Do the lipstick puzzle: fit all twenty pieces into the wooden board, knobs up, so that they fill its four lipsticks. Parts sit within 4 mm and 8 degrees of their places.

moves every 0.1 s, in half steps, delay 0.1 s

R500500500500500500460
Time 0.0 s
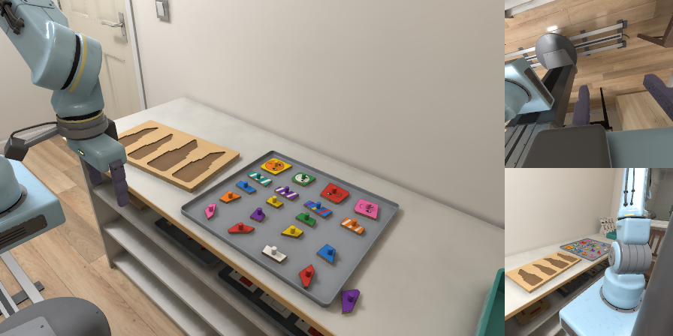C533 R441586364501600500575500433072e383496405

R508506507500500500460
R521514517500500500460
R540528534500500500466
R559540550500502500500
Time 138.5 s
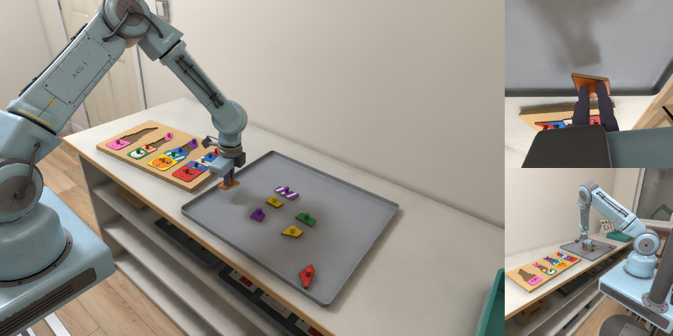C533 R492643451499600500457500410011e435534443

R433488602504434501500
R431496602506434502500
R433500602506434502500
R433502602506434502500e471516525
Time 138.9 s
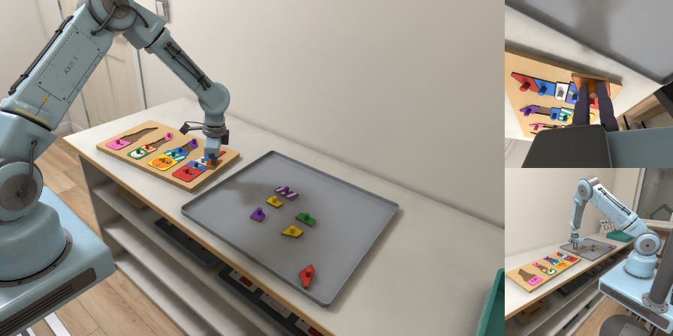C533 R478639471497600502504503400011e427532445

R430502604506434502500
R430502604506436502500
R434502601508434501500
R436504595508436501500
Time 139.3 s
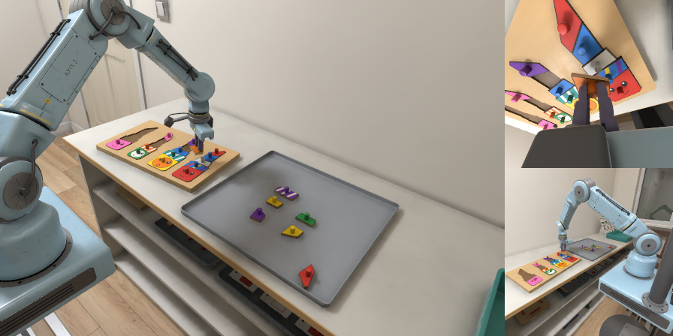C533 R463639494494600504552506415011e421536450

R449512579508446501500
R461524560506460500500
R480532533504478500500
R494532510
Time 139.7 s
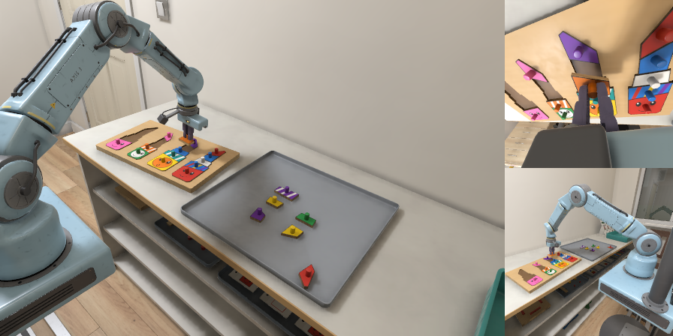C533 R452642511491599506581510443011e420543455

R500522500
hold
hold
R501500498
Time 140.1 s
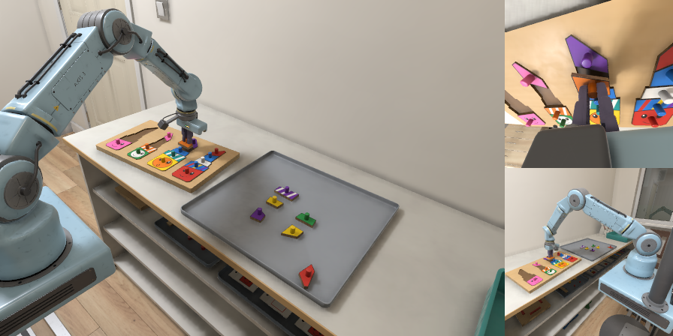C533 R451647513491599507583511446011e420546456

hold
R500504500
R500510500
R500512500
R501512498
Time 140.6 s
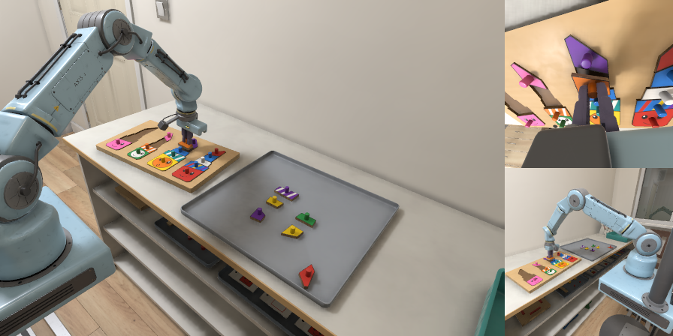C533 R451648513491599507583511446011e421546456

R501512498
R503508499
R504504500
R503504499497500497500
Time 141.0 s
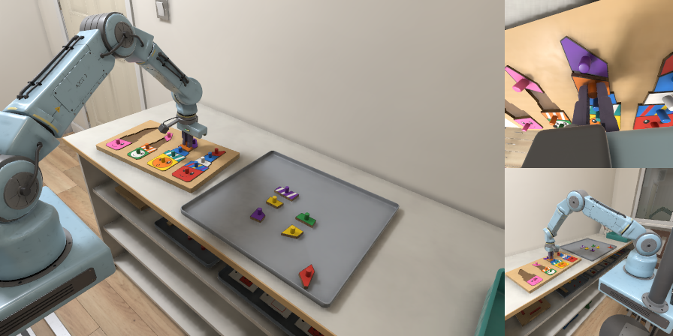C533 R451650513491599507583511445011e421548457

R501508498493500491500
R500512500491500486500
R500510500492500488500
R500504500496500494500
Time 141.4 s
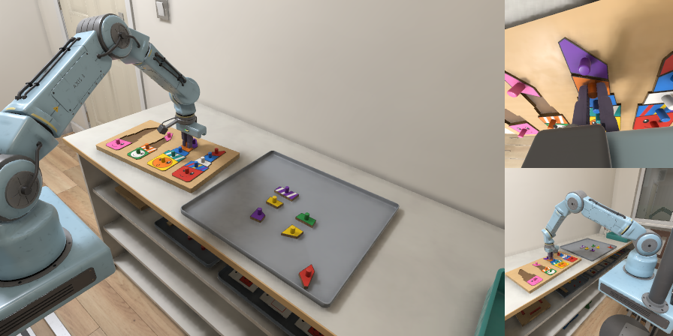C533 R451651513497600503584504445011e417550459

hold
hold
R500502500500500500515
R497502501
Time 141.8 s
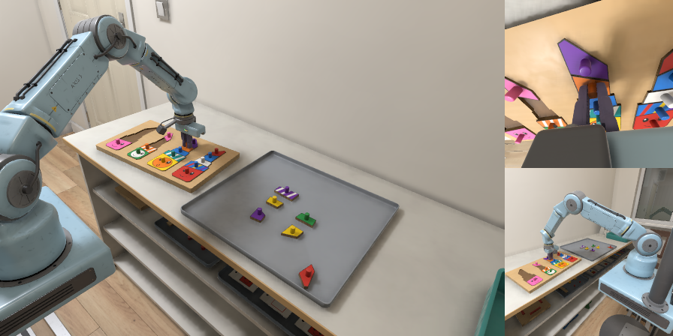C533 R451652513500600501584500445011e415550460

hold
hold
hold
hold
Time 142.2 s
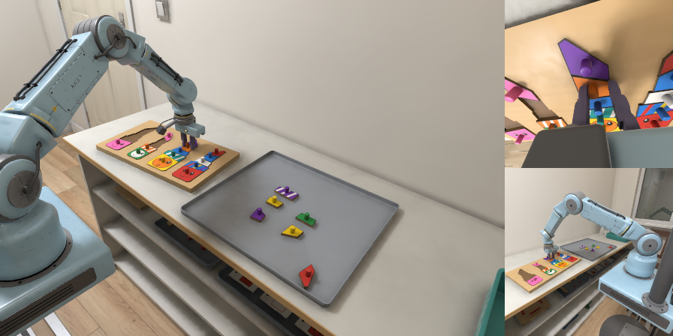C533 R451652513500600501584500445026e415550460

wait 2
R497472501
R500448500500504500500
R517446483500520500500
R538460464498542499500
